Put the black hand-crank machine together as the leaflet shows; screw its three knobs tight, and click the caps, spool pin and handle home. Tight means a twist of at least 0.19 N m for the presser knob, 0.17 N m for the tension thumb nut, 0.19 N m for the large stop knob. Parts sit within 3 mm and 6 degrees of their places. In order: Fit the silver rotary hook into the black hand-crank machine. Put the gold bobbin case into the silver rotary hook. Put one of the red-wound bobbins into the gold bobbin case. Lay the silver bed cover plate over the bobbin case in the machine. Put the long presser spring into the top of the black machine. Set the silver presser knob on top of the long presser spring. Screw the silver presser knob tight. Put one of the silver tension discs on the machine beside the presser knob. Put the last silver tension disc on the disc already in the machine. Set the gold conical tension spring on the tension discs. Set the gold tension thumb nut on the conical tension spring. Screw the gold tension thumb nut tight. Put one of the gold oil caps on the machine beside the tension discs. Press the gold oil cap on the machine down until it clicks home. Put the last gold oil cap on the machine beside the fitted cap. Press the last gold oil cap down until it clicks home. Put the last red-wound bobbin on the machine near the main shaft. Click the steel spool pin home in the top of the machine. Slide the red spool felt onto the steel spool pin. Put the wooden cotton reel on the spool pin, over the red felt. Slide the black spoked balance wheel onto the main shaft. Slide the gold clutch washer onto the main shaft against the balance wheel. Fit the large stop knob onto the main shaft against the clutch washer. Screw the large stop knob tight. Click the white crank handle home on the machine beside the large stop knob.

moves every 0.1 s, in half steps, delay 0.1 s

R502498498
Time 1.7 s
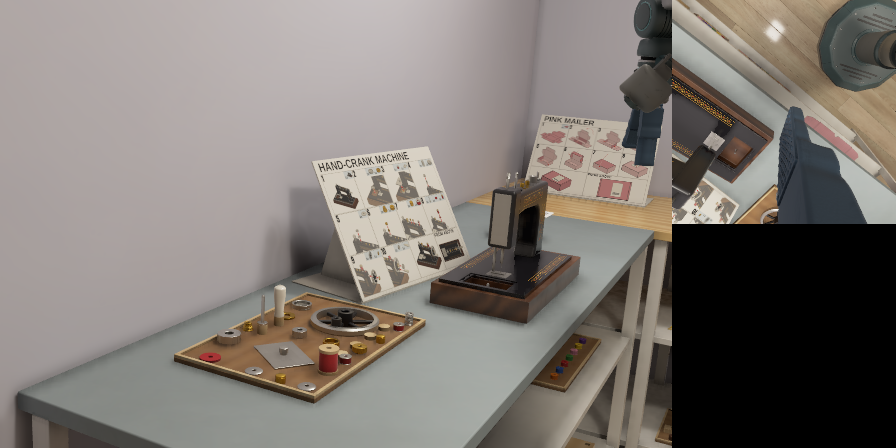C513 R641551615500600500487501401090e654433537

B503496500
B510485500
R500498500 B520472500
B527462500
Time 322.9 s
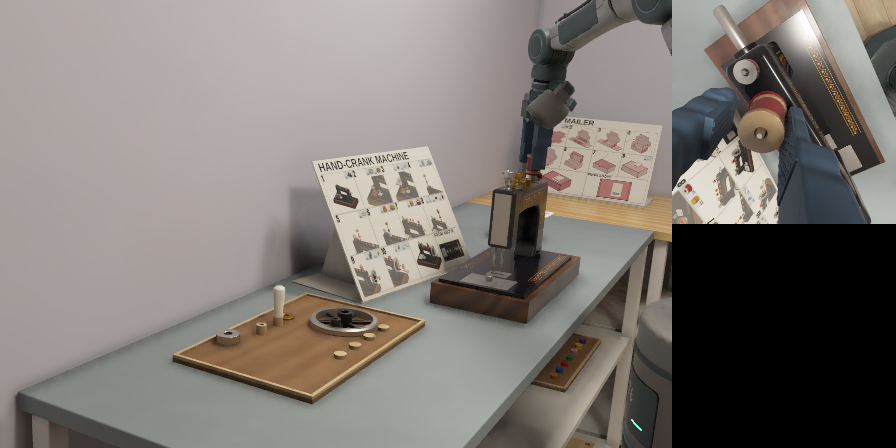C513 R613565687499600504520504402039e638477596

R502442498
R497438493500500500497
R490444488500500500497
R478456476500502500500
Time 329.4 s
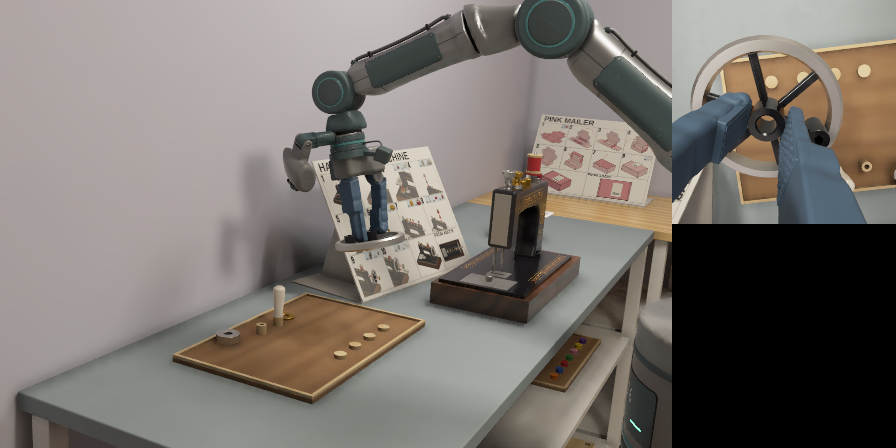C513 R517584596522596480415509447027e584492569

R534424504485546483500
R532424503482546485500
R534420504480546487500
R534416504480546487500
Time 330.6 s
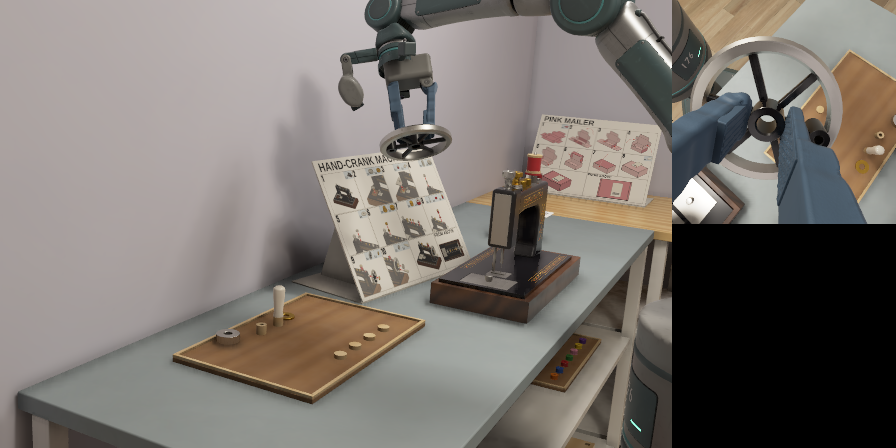C513 R532544599512581442402520508027e600483578

R503494496
hold
hold
hold
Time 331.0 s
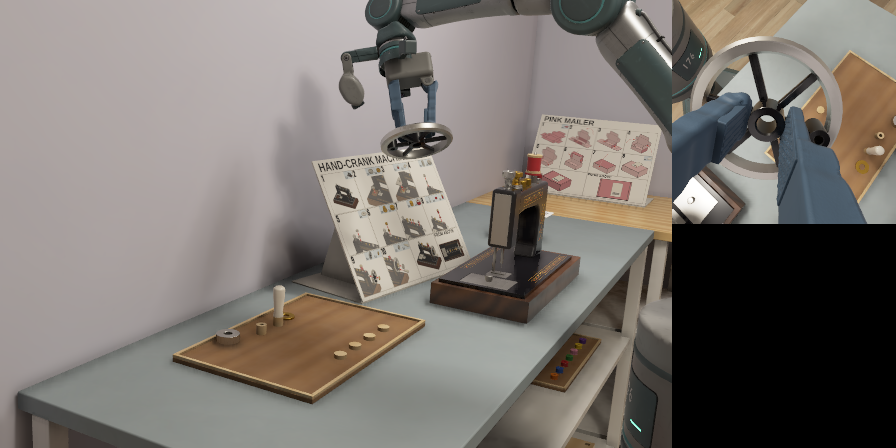C513 R532543599512581442402520508027e600483578

B499498500
B497493500
B494486500
B490477500
B487469500
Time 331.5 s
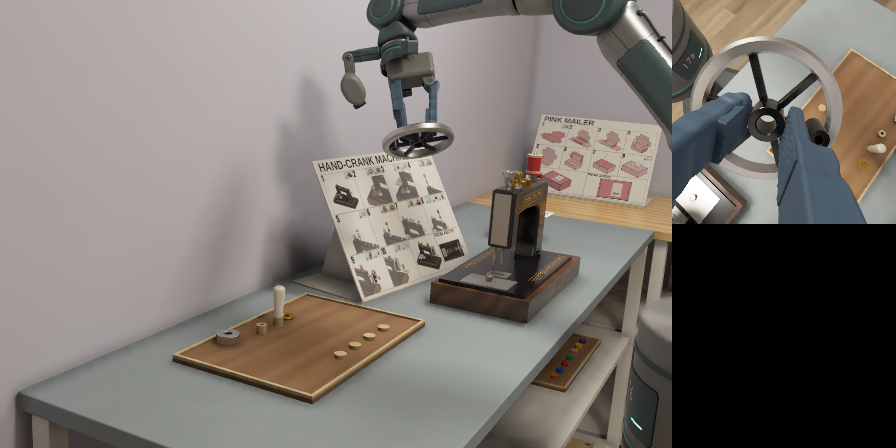C513 R535543602512581442402520508027e603483583

B484462500
B481456500
B478451501
B476446501
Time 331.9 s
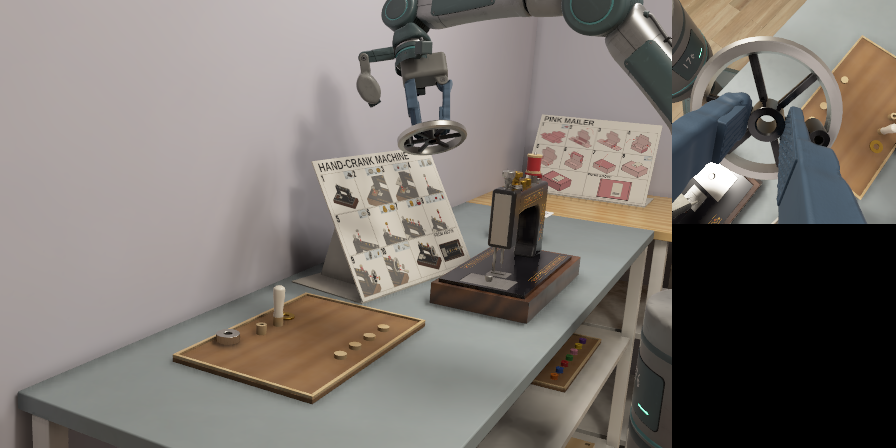C513 R542543616512581442402520508027e610483595

B474441500
B473437500
B472435500
B471433500
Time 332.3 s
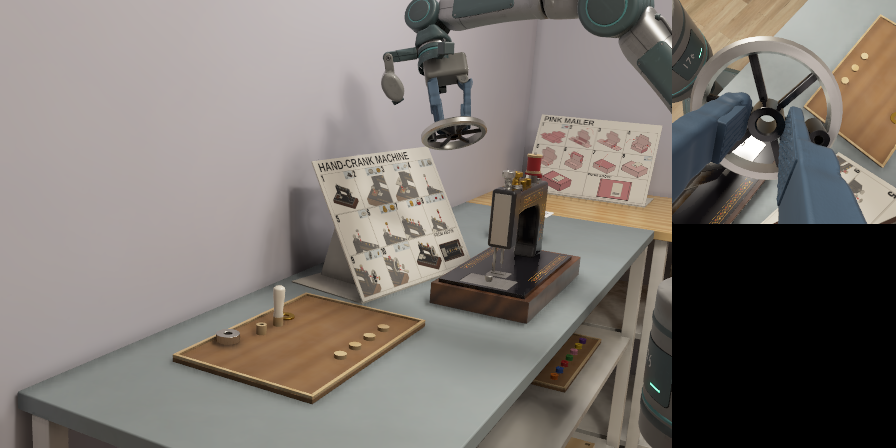C513 R558543641512581442402520508027e627483624

B471432500
B471433500
B472435500
B472437501
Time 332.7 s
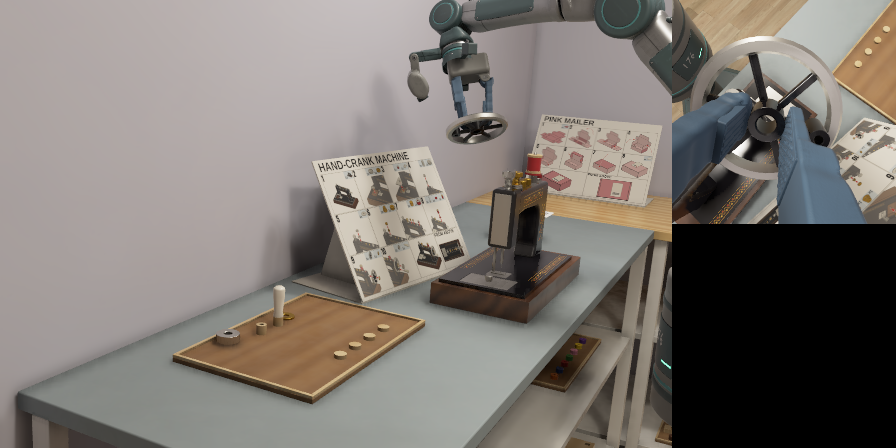C513 R574543668512581442402520508027e643483650

B474440501
B476444500
B478449500
B480455500
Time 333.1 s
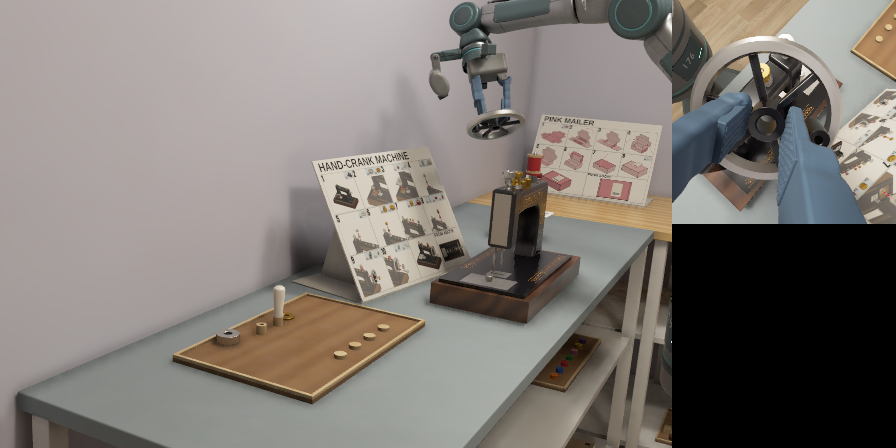C513 R587543691512581442402520508027e656483672

B483462500
B486469500
B490476500
B493483500
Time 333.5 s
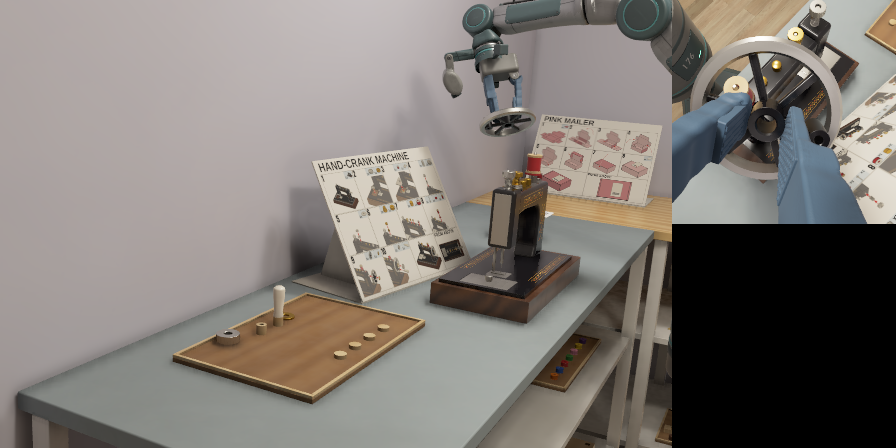C513 R596543705512581442402520508027e664483685

B496491500
hold
hold
hold
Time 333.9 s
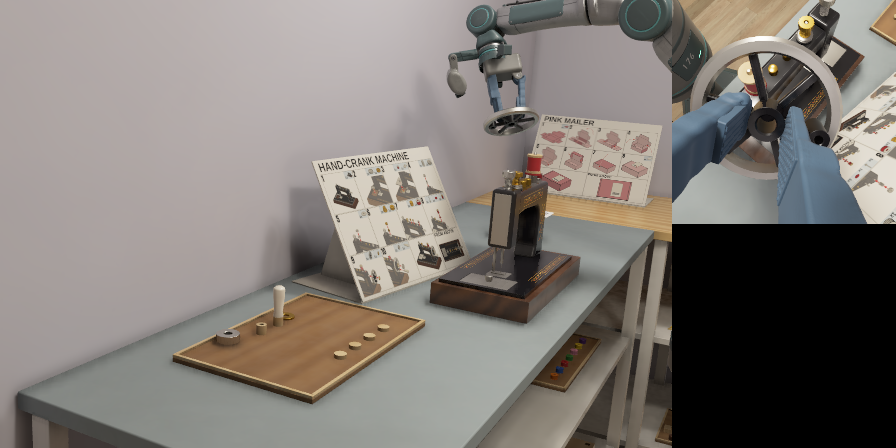C513 R598543708512581442402520508027e665483687

hold
R506496501
R512508502
R524522504
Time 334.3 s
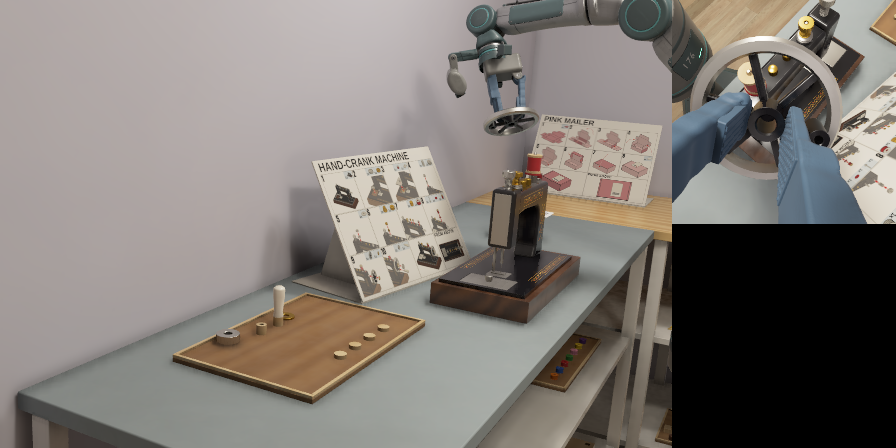C513 R598543708512581442402520508027e665483688

R539542511498502498500
R550552516495508495500
R550552518486520486500
R542542513477532478500
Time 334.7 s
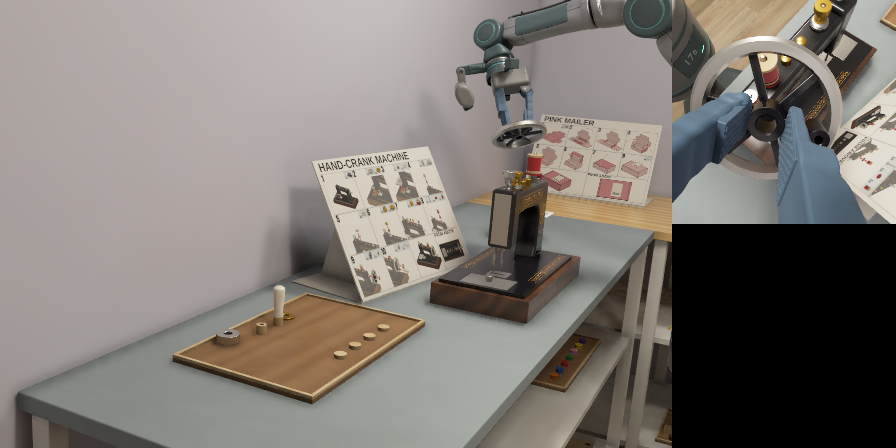C513 R606554711511579439403522511027e669482691

R533534510474536473500
R529526507474536473500
R527524507472538473500
R525520506472538475500
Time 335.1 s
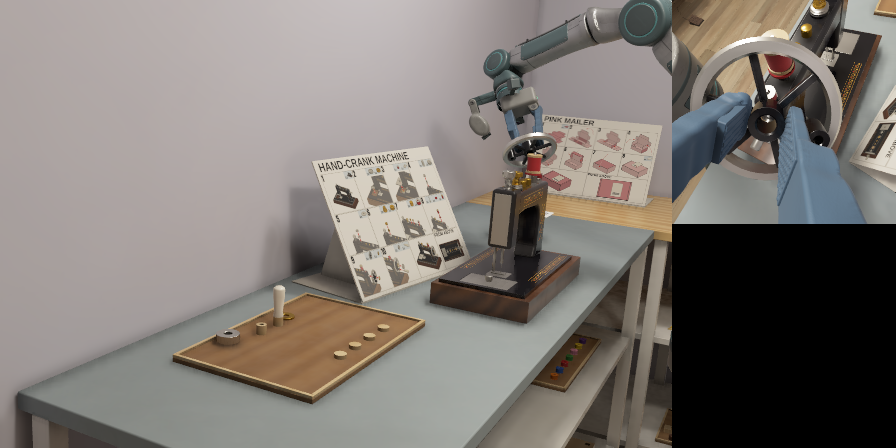C513 R612562714506564424415543530027e670487699

R523520506472536475500
R521518506472534473500
R521518506470534473500
R521518508470534473500
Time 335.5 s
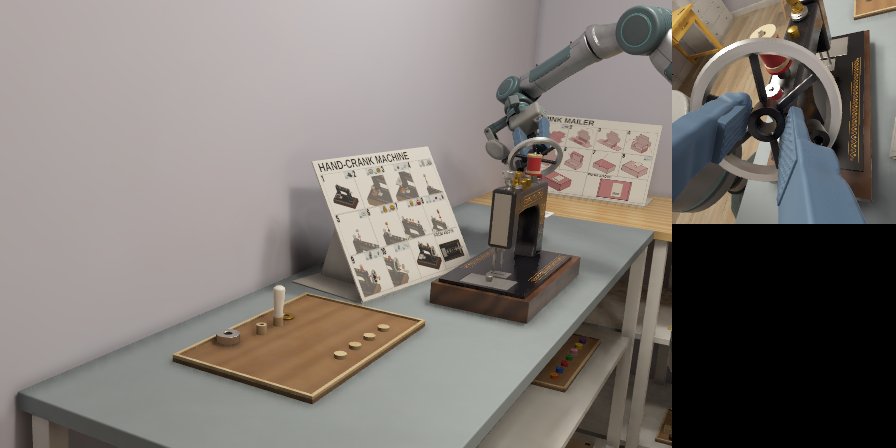C513 R617567715495547412435565539027e673492707

R521518508470534475500
R521520508468532474500
R521520508468532474500
R521520508468532474500
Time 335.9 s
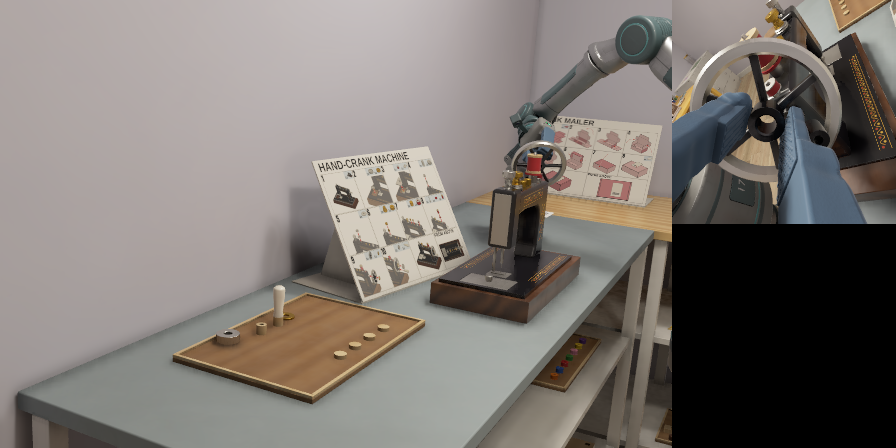C513 R621572717479529406459584535027e676497715

R523520508466530474500
R525524510466530474500
R525528510465530476500
R527530509465528476500
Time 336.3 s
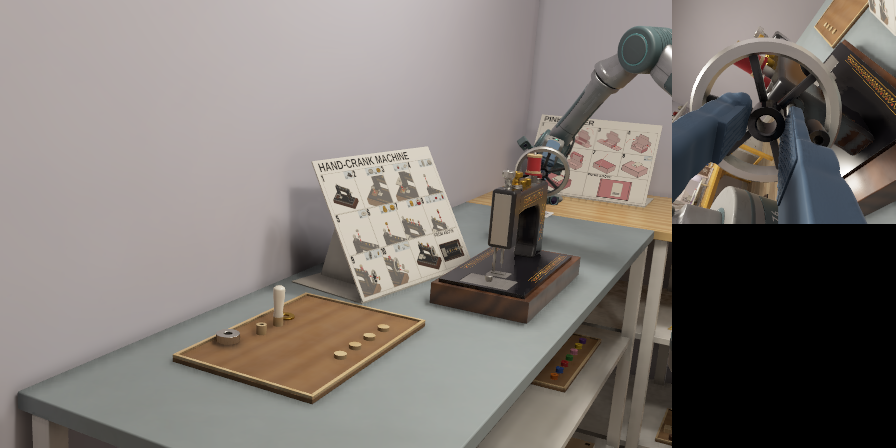C513 R624577719464513408480596522027e680501720

R524534502473522481500
R519532495482514489500
R509520485491506494500
R499508482
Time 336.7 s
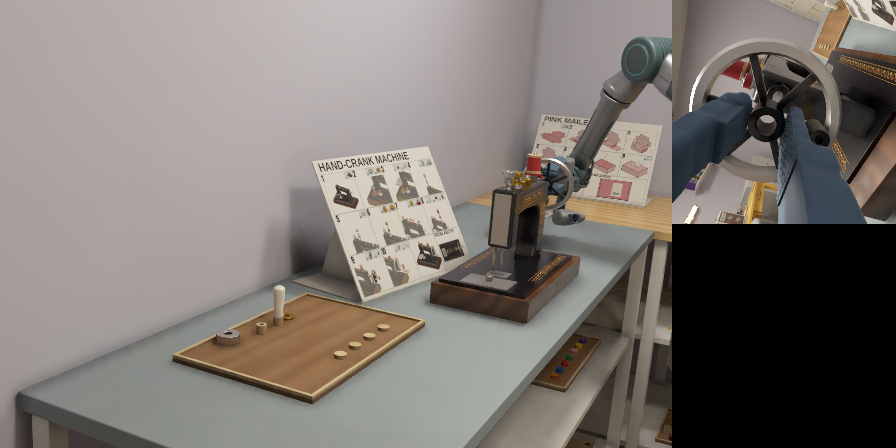C513 R629584721450501414496600504027e684507726

R496498485
hold
hold
R502496498
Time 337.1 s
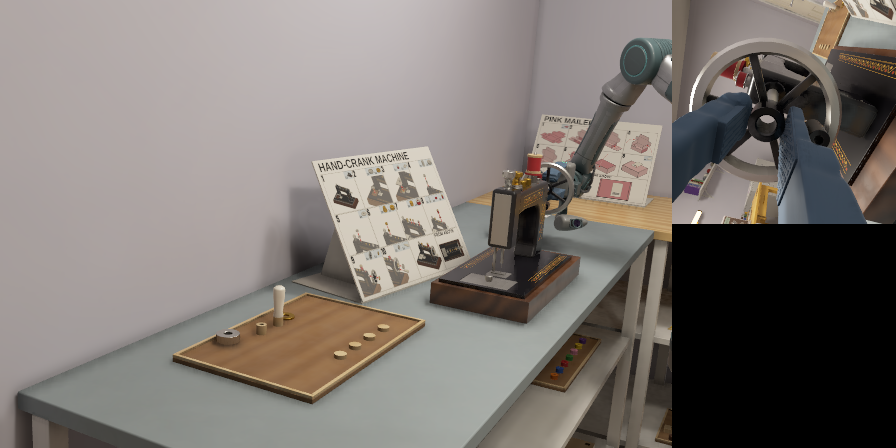C513 R628586718449501414497600503027e684507726

R501496496498502500500
R499496494498506502500
R499496492500510502500
R499496492502514502500
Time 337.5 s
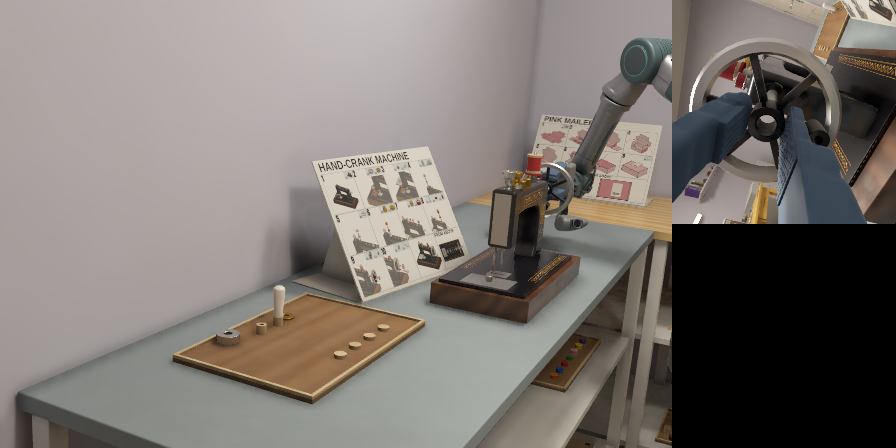C513 R628586718447500415497600502027e685506725

R497496491502514502500
R495496491500508502500
R496496489
R496496489
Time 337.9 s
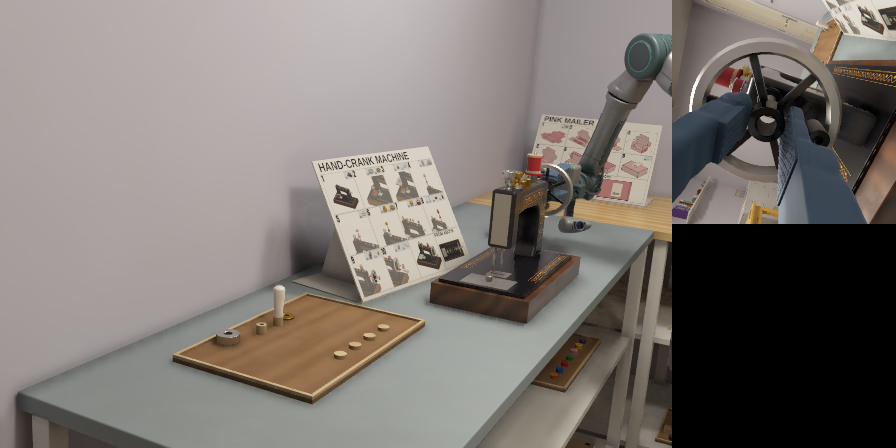C513 R627586716440500420496600503027e685504724

R496494489
R496494487
R496494487
R496496489
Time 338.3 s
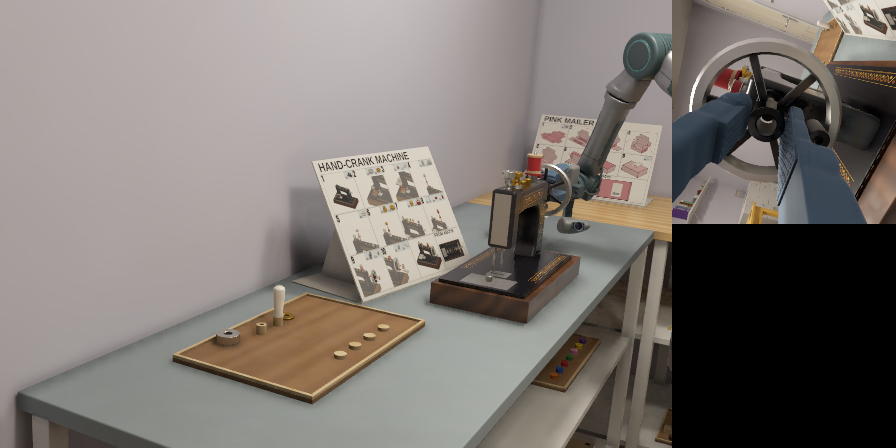C513 R626586714441500420496600503027e684504724

R498496489
R498496488
R496494487
R496494487
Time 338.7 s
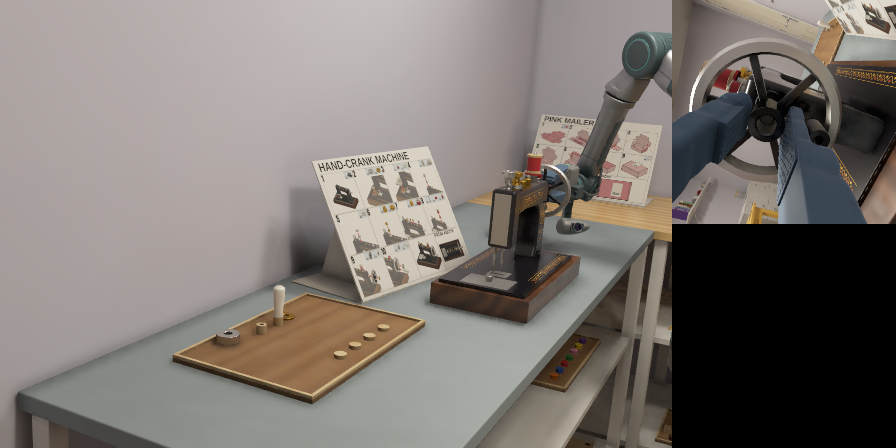C513 R625586712441500420496600503027e683503723

R496494489
R496496489
R496496489
R496496489
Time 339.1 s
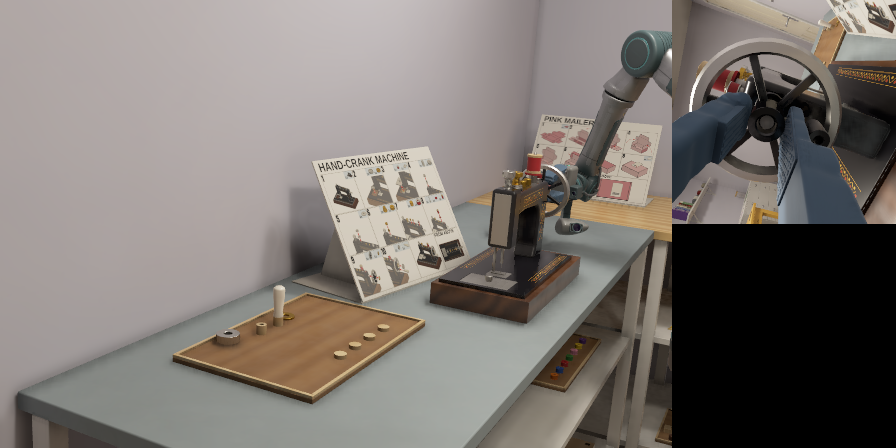C513 R624586710441500419496600503027e682503722

R498494489
R498494488
R496494487
R496496487
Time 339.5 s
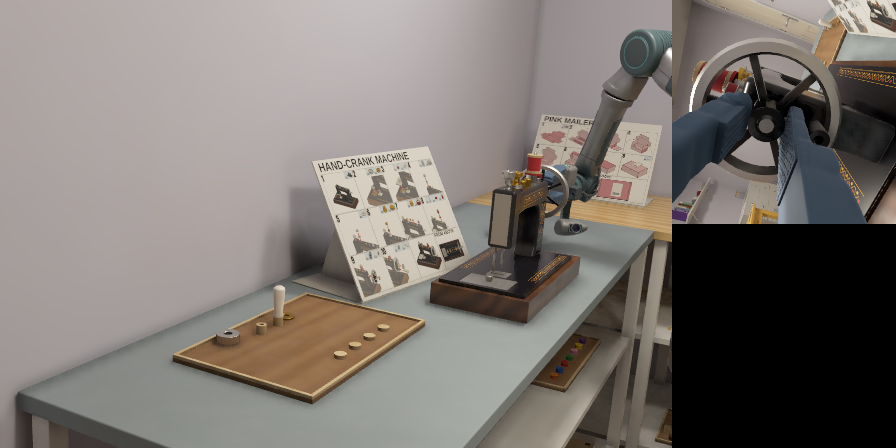C513 R623586708441500420496600503027e681502721

R496496489
R496496489
R496494489
R498494488
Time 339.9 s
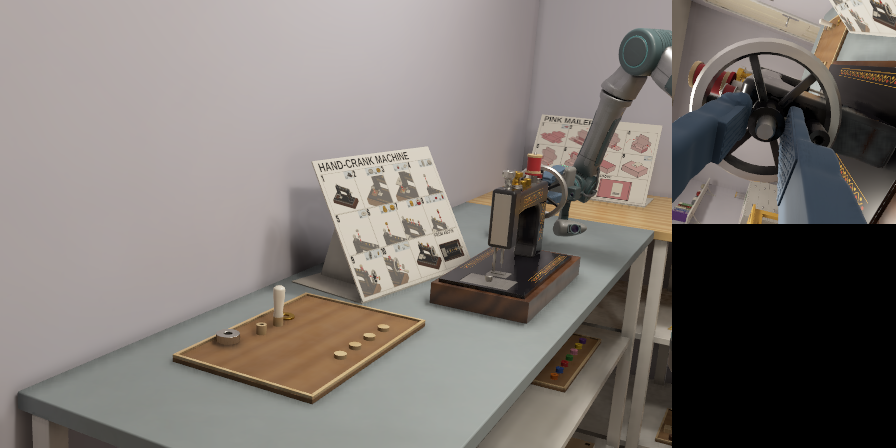C513 R621586706441500420496600503027e680502720

R498496489
R499496492
hold
hold
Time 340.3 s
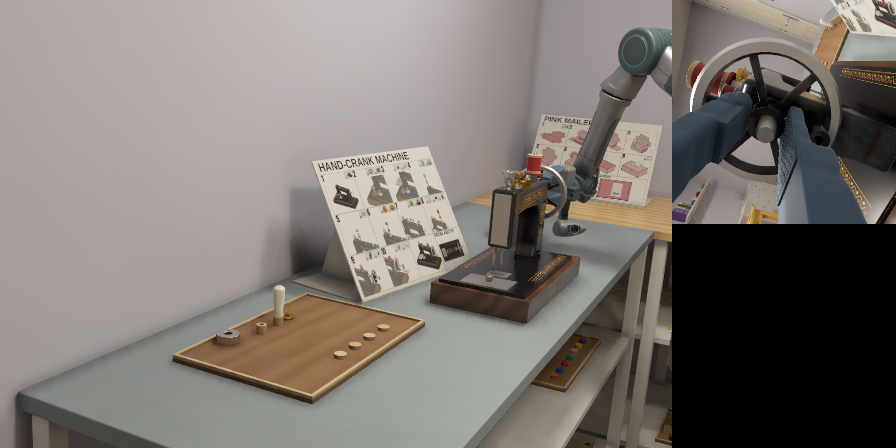C513 R621586706441500420496600503027e680501720

R501496496
hold
hold
R501496496
R502496498
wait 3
R502496498500500500510
R502496498500500500508
hold
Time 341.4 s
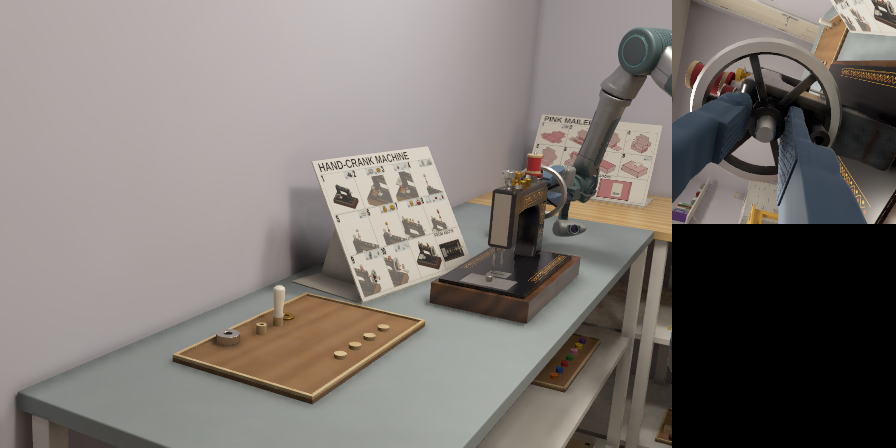C513 R621586706441501420497600503033e680501720

R501496496
hold
R499498494
R501500496
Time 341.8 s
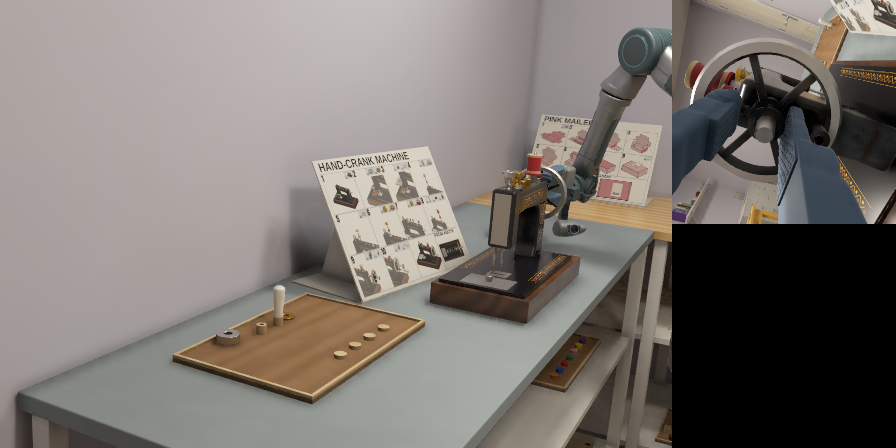C513 R621586706441501420497600503035e680501720

R507500505
R515500521500502500500
R524498536
R529496545502500500495
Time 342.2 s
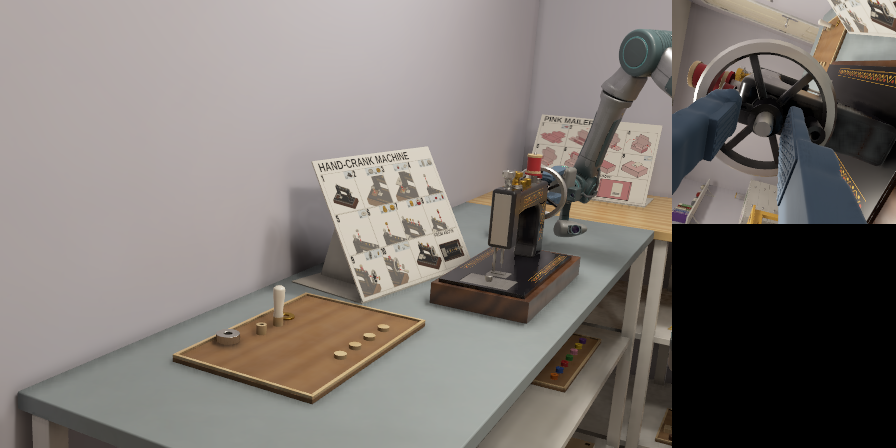C513 R623587710440500420496600503035e682503722

R525494545504494501500
R512490538508488499500
R490480525512482498500
R470472511519476497500
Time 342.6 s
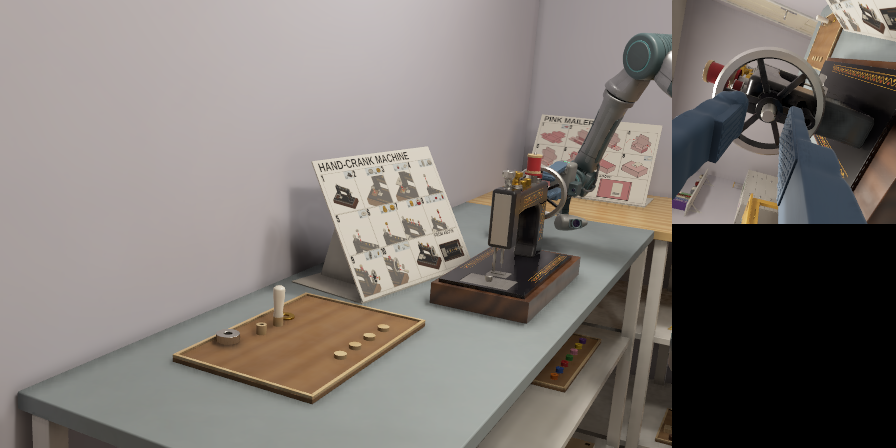C513 R625585719446505416497600508030e684504723

R456468499525470496500
R451466492531466495500
R449468488536466494500
R447468487537468494500
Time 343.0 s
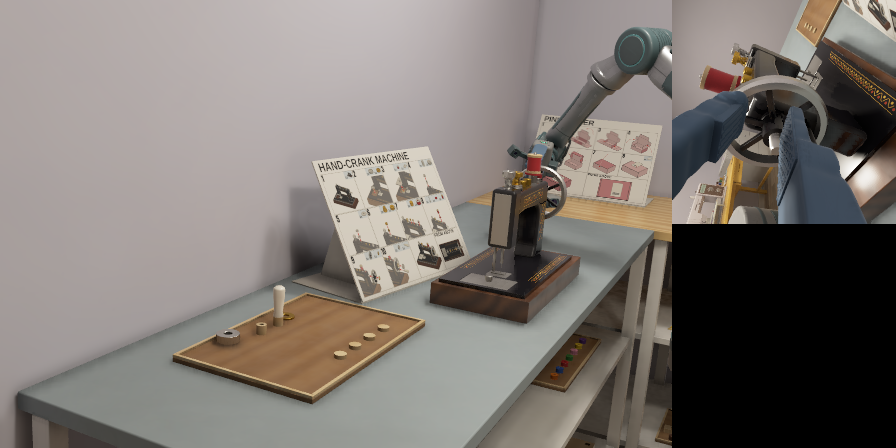C513 R616579718465523409496597525030e677501718

R445468489537470494500
R443466490537472496500
R445466491531478497500
R452468494525486498500
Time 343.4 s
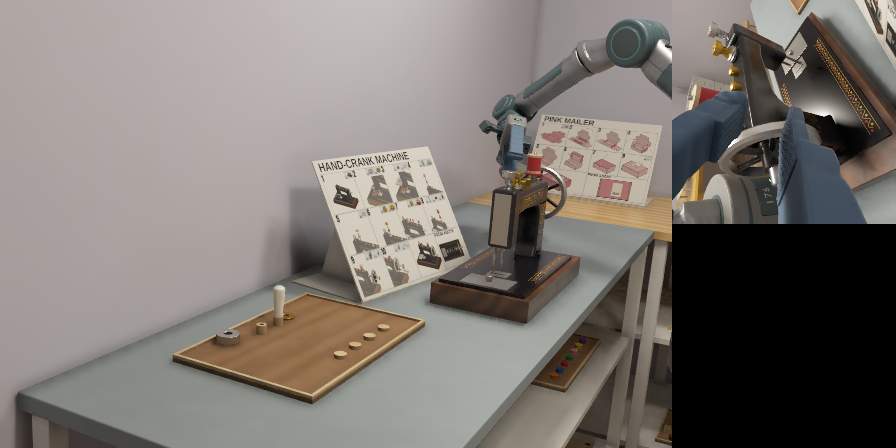C513 R603572716488550414491585551030e667497707

R466476498514494500500
R478482498
R490490498
hold
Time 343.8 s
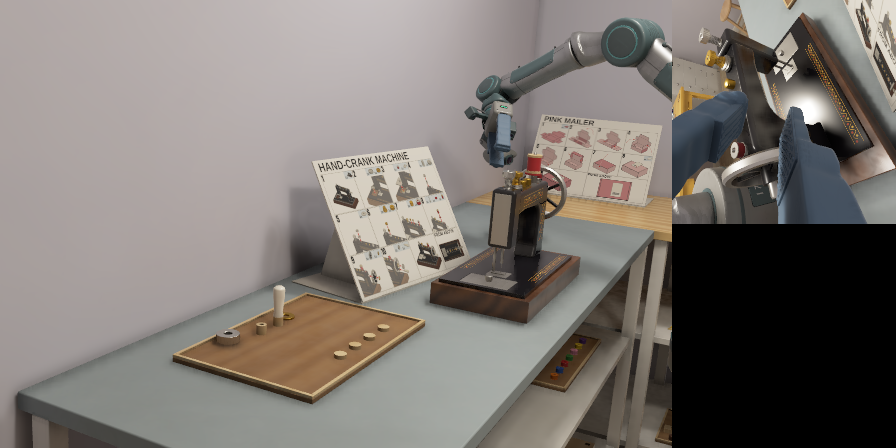C513 R597569716490555417490582556030e664497705

hold
R503498496500500500500
hold
B502504500
B504511500
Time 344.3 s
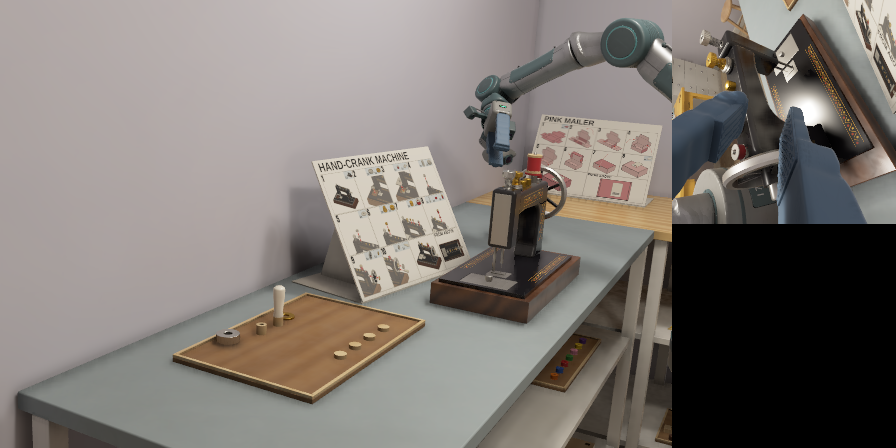C513 R597569716490555417490582556030e664497705

B508519500
R501496494 B511526500
B514533500
B516540500
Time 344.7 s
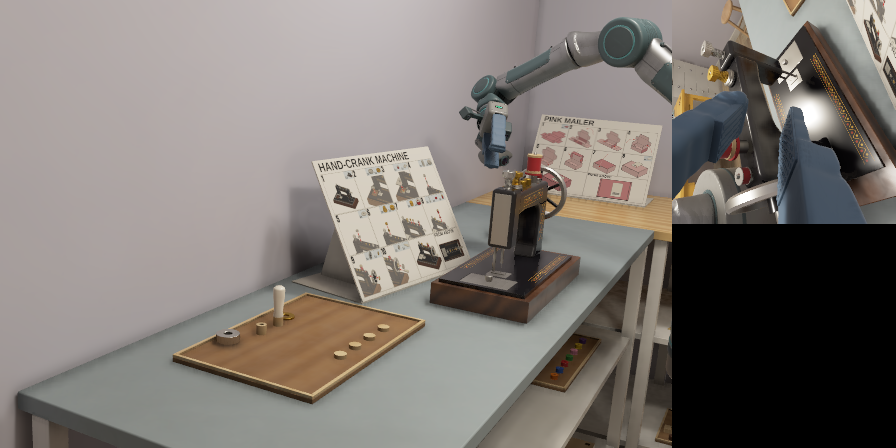C513 R591569706490555417490582556030e658497695

B519546500
B521552499
B523556499
B524560500
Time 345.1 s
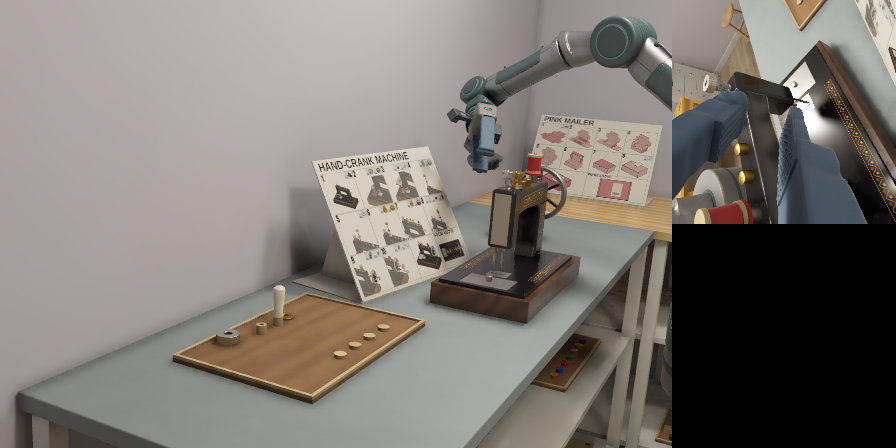C513 R580569686490555417490582556030e647497675

B526564500
B527567500
B528568500
B528568500
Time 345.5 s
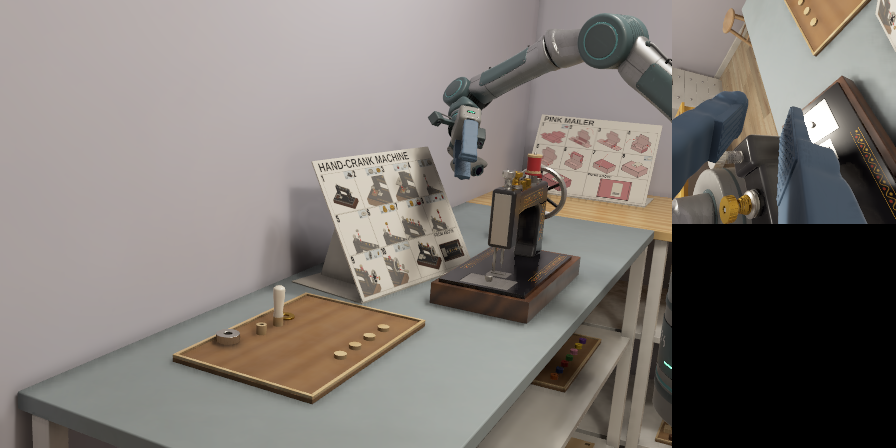C513 R566569660490555417490582556030e633497649

B528568500
B527568500
B527566500
B526563500
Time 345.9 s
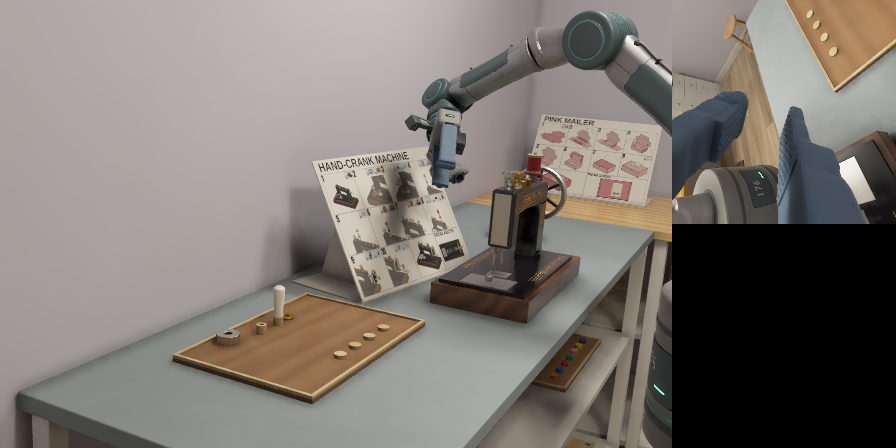C513 R551569634490555417490582556030e618497623

B524559500
B522555500
B521550499
B519545499
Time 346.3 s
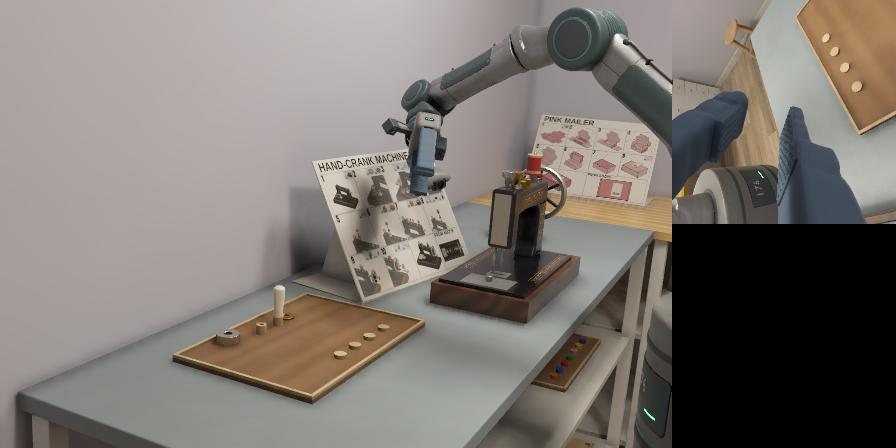C513 R538568612490555417490582556030e605497601

B516538500
B512532500
B510525500
B507517500
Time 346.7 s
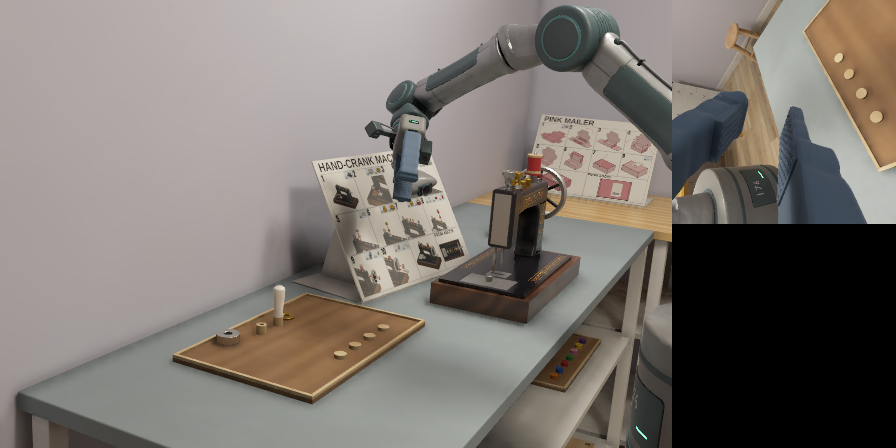C513 R531569599490555417490582556030e598497588

B504509500
hold
hold
hold
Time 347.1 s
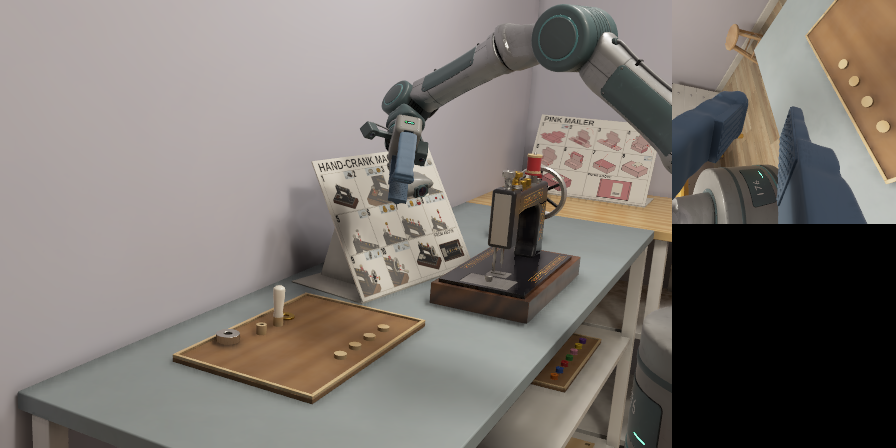C513 R530569597490555417490582556030e596497586

hold
hold
hold
hold
R492510499504498501500
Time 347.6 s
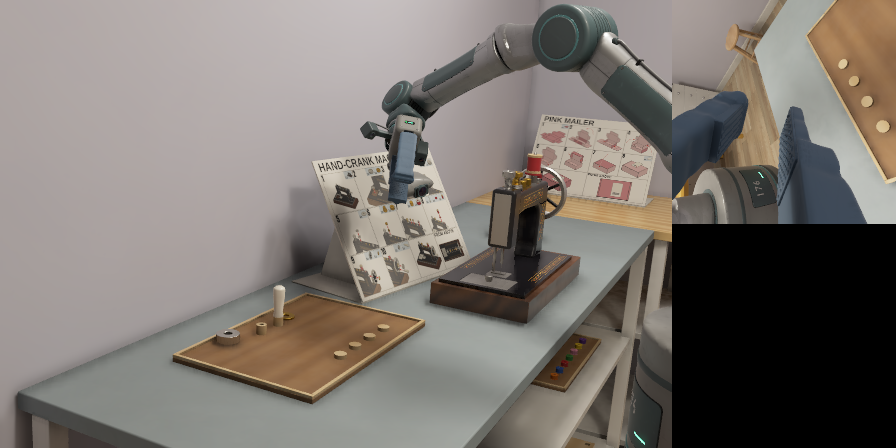C513 R530569597490555417490582556030e597497586

R478528500508496499500
R460554499518490499500
R450572498530484501500
R442576496540478505500
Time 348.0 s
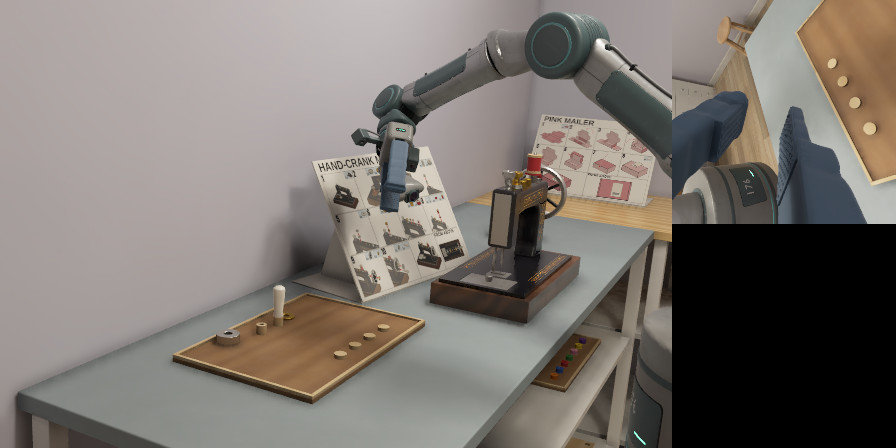C513 R523577597494563422487577563030e590504585

R441572500546474506500
R440562506547472508500
R439554512547472508500
R439548516545470510500
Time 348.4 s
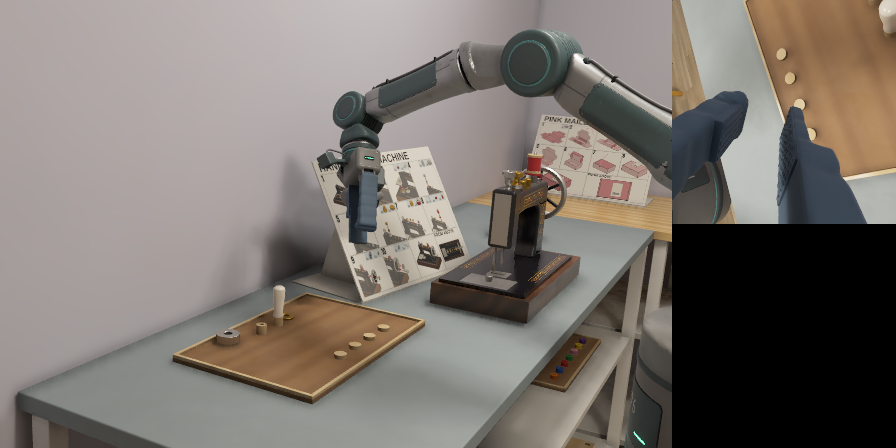C513 R510592598504584445470553579030e580510578

R438546518543470511500
R438546522542468513500
R439550524542466513500
R439556526540466513500
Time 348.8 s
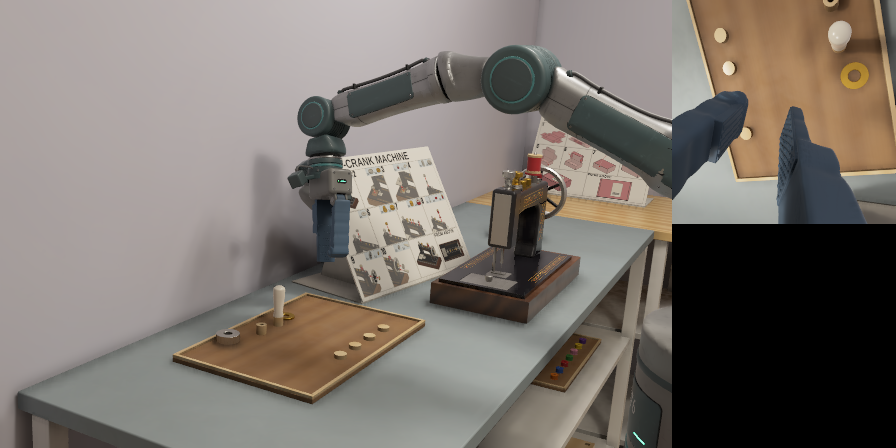C513 R499601602506595470452529583030e573515573

R441564525536468514500
R454568519529476511500
R471562513519484507500
R487548506509492506500
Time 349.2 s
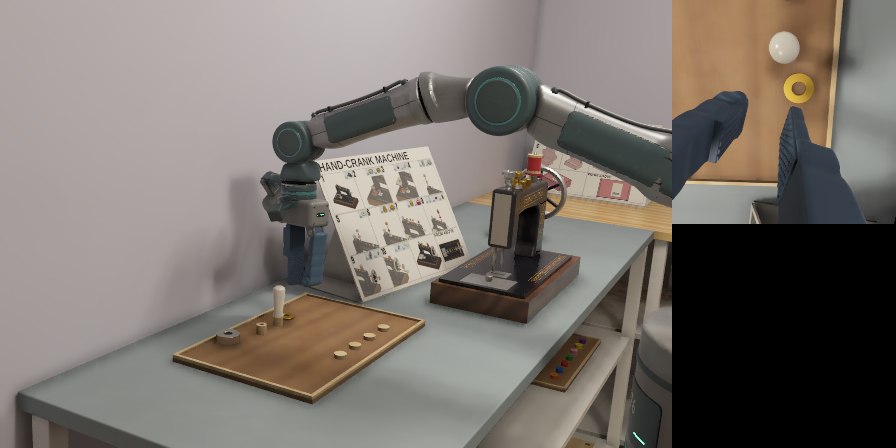C513 R485616607502600497431503573030e566525568

R498532502
R502514498
hold
hold
